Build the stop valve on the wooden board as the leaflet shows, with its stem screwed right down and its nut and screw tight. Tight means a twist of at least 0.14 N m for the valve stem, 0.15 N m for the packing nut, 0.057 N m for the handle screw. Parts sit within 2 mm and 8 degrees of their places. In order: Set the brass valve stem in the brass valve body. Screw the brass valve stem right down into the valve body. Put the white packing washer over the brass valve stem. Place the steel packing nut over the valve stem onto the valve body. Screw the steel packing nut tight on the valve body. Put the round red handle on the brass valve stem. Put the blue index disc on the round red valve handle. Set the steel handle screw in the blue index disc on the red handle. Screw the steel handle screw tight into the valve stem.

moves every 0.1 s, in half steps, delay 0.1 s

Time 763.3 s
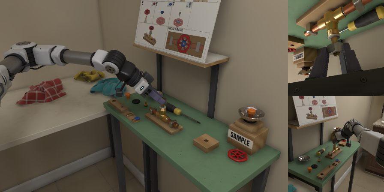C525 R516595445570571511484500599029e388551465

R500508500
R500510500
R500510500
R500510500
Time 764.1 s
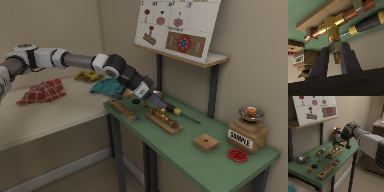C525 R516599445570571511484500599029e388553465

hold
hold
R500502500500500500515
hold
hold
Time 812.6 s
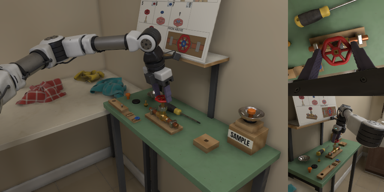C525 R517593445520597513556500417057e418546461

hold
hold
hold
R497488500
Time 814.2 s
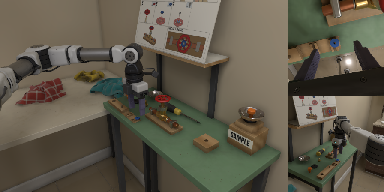C525 R491610451500600500555499417067e401554465

hold
hold
hold
R498512503502500501471
R496522505
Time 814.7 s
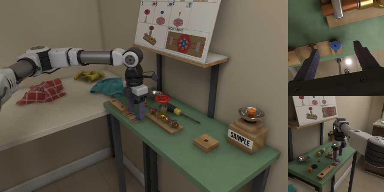C525 R491612452500600500555499417067e400556465

R496524505
R499518502
hold
R500504500
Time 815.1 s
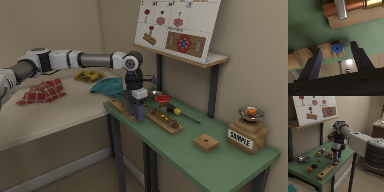C525 R490616453500600500555500417048e400557465

hold
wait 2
R500502500
hold
hold
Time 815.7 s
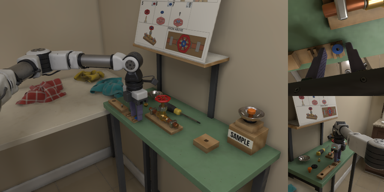C525 R490617453500600500555500417038e400557465

hold
R500500500498500499462
hold
hold
hold
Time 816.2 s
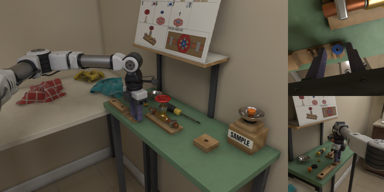C525 R490617453500600500555500417038e400558465

hold
hold
hold
hold
R500476500
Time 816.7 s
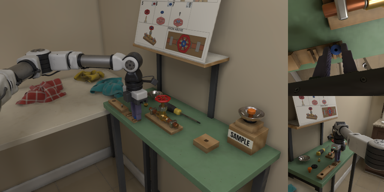C525 R490617453500600500555499417020e400558465

R503452500e503482500
R514426495
R528414489
R545408486502500501500
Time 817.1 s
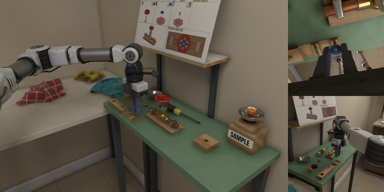C525 R492607452501600500555499417020e401554465

R556414482
R566422479
R571430478
R574446478
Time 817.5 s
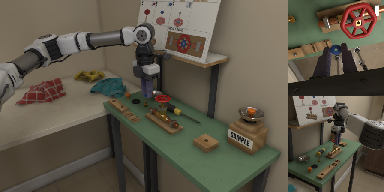C525 R503589448500600500555500417020e413545462

R568466479
R550492487
R528510493
R511514498
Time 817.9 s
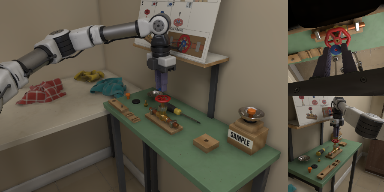C525 R515584444500600500555500417020e426540457

hold
hold
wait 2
R500514500
R500526497
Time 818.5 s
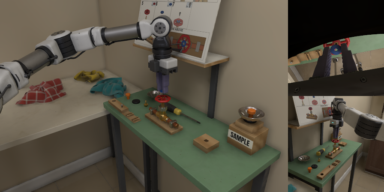C525 R516585444500600500555500417020e427541457

R498530499
R500522500
R500512500
hold
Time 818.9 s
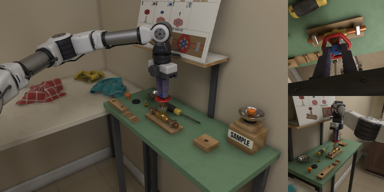C525 R516590444500600500555500417020e427544458

hold
hold
R499502502
R499504502
R500506500
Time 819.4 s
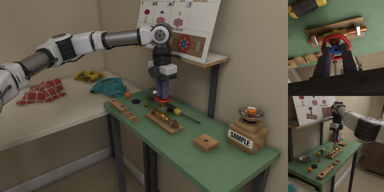C525 R516591444500600500555500417020e427544458

hold
hold
R500500500500500500514
R500500500500500500510
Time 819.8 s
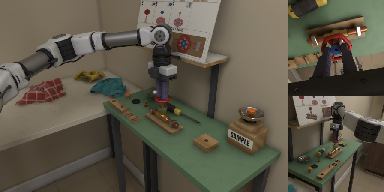C525 R516591444500600500555500417020e427544458

hold
hold
hold
hold
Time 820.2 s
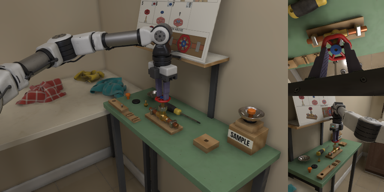C525 R516591444500600500555500417030e427544458

R499498502
R492484507500494500500
R478470516500486500500
R452478534500470500500
R427500550499456502500
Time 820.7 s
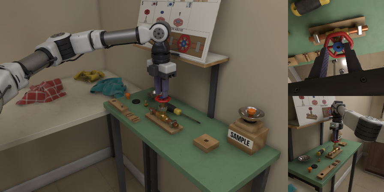C525 R514589446500600500559500419030e425543458

R414520561499448502500
R413528560500448500500
R413532560500448500500
R413534560498448499500
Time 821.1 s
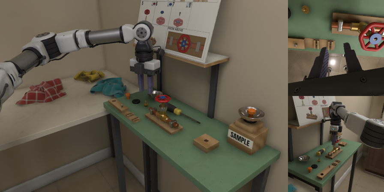C525 R498591457500600500582500443030e409543463

R416538559497448500500e417526508
R420542557499452502500
R430546550499458502500
R444550538500466500500
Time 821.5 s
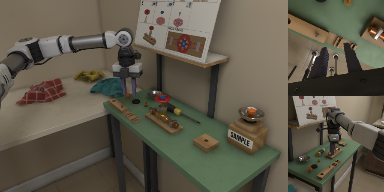C525 R481598469500600500597500475030e391548465

R466546522500480500500
R486536509500492500500
R498520503
hold
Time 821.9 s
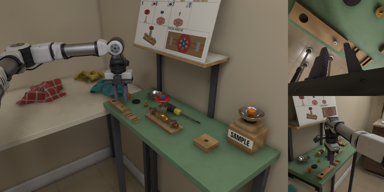C525 R473607474500600499600500491030e383552464

R500502500
hold
hold
hold
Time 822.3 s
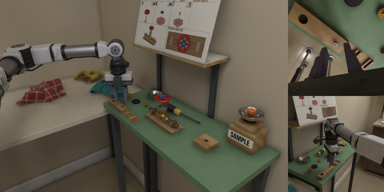C525 R473609474500600500600500491030e383553464

R502510501500500500491
R502522501
R500526500
R499518502
R499510502
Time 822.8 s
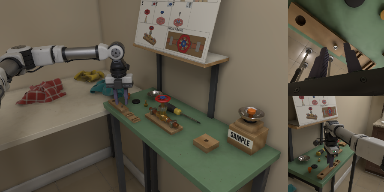C525 R473612474500600499600500491030e383554464

hold
hold
R500500500
hold
hold
R500500500500500500478
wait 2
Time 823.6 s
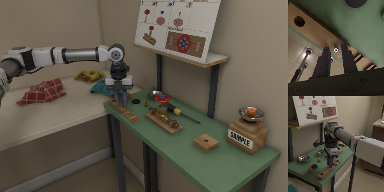C525 R473613475500600500600500491021e383555464

hold
hold
hold
hold
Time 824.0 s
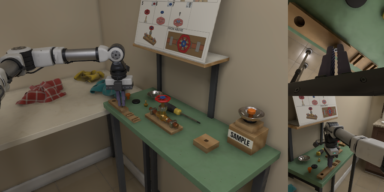C525 R473613475500600500600500491007e383555464

hold
R504476498
R510450493
R531430478
R554430461500502500500
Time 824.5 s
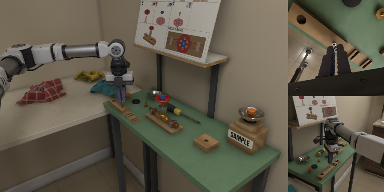C525 R475607474500600500600500492007e384552464

R574436448502504501500
R582444441
R584448441500504500500
R584450441
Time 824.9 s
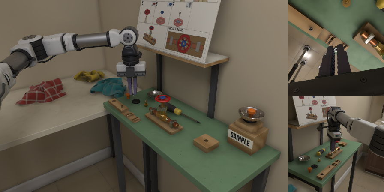C525 R489594463500600500599500490007e397545464

R586454439500504500500
R584458441500504500500
R580468443
R572478451500502500500
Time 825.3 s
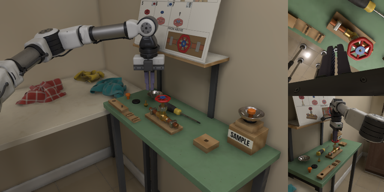C525 R507585451500600500599500487007e415539461

R551498466500502500500
R530512480
R512514491
hold
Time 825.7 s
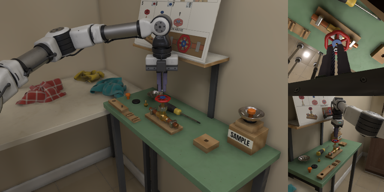C525 R516585444500600500599500486007e427538457

R501502498
hold
hold
hold
R500508500
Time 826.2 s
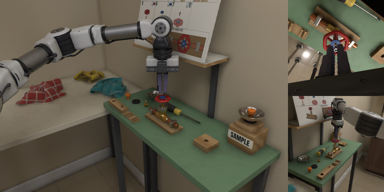C525 R516585444500600500599500486007e427539457

R500516500
R500516500
hold
hold
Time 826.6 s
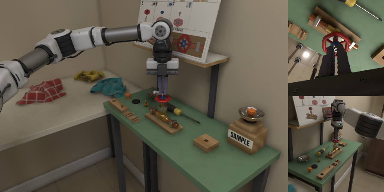C525 R516588444500600500599500486007e427540457

hold
R498502499
R498506499
R500510500
R500512503
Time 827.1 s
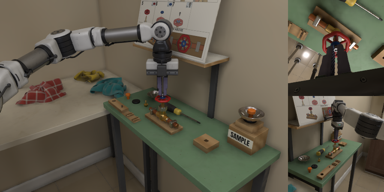C525 R516588444500600500599500486007e427540457

R499510502
hold
R500502500
hold
hold
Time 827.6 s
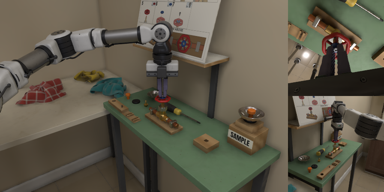C525 R516590444500600500599500486007e427541457

R500502500500516500500
R500502500500536500500
R500502500500568500500
R500502500500596500500
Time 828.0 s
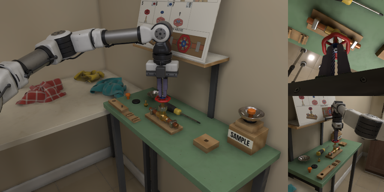C525 R516590444500600500595500470007e427541457

R500502500501612498500
R500502500501614498500
R500502500500614500500
R500502500500610500500
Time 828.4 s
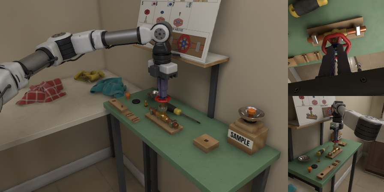C525 R516590444500600500549500413007e427543458

R500502500500586500500
R500502500500558500500
R500502500500528500500
hold
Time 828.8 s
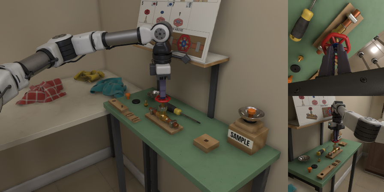C525 R516590444500600500497500400007e427544458

hold
R500502500500500500514
R500502500500500500508
hold
hold
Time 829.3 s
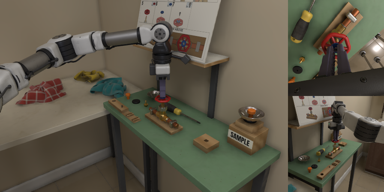C525 R516590444500600500495500400007e427544458

hold
hold
R500500500500496500500
R500500500500476500500
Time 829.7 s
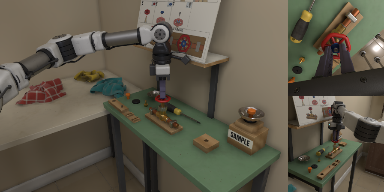C525 R516590444500600500495500400015e427545458

R500500500500450500500e500504500
R500498500500420500500
R500500500500400500500
R502498501498388499500
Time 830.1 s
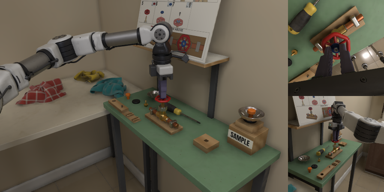C525 R516590444500600500527500404015e427545458

R500500500497386500500
R500500500499386502500
R500500500499386502500
R500500500500386500500
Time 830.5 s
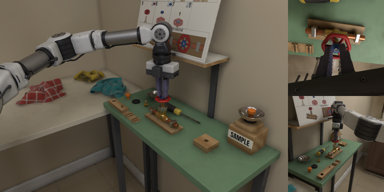C525 R516590444500600500587500451015e427543457

R500500500500386500500
R500500500500386500500
R500500500500386500500
R500498500498386499500
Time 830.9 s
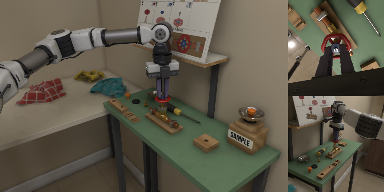C525 R516590444500600500596500528015e427540457

R500500500498388499500
R500500500499404502500
R500500500499428502500
R500498500500460500500
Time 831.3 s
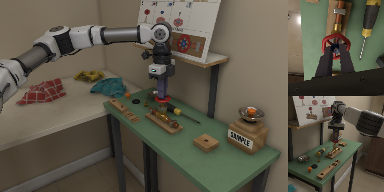C525 R516590444500600500551500586015e426537457

hold
hold
hold
R500502500500500500485
hold
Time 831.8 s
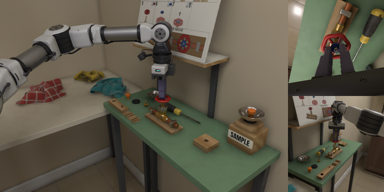C525 R516590444500600500535500594015e426536456

hold
hold
hold
hold
